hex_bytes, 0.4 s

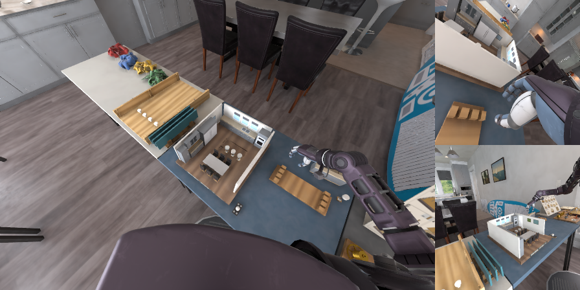R 342 568 279, 1 100 6, -45 -5 89, 36, tips 13 16 105, 20 64 106, 5 64 105, -9 34 55, -18 33 50. Base. Head 10 58. Camera 733, 0 85 53, 100 0 0

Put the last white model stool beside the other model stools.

49340D93884E81FB1C8F3800800800800800800800800800800800800800800800800800800800800
